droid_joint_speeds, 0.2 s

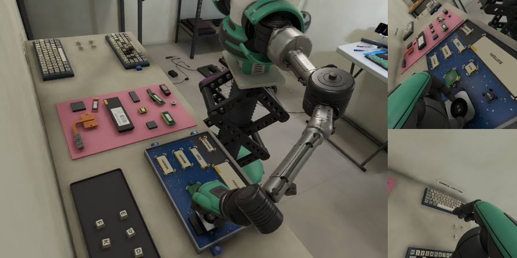R joints 109 41 -70 113 -109 99 -113, 489 -87 290, 0 0 -100, 100 0 0, 96, tips 15 -12 123, 21 106 124, 4 106 125, -13 107 122, -28 104 102. L joints 92 99 -99 60 133 -91 -114, 289 640 47, 0 1 -100, -34 94 1, 18, tips 15 -23 125, 15 -69 125, 6 -43 74, -10 -40 66, -21 -39 60. Torso joints 216. Base. Camera 464 945 620, -21 -71 -67, -98 17 14

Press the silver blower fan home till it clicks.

[0.00, -0.01, 0.00, -0.01, 0.00, 0.00, 0.00, 0.00, 0.000, 0.000, 0.000, 0.000, 0.000, 0.000, 0.000, 0.000, 0.000, 0.000, 0.000, 0.000, 0.000, 0.000, 0.000, -0.03, -0.04, -0.06, -0.05, 0.05, 0.04, -0.06, 0.81, 0.000, 0.000, 0.000, -0.007, -0.002, 0.002, 0.000, 0.000, 0.000, 0.000, 0.000, 0.000, 0.000, 0.000, 0.000, 0.000, 0.000, 0.000, 0.00]
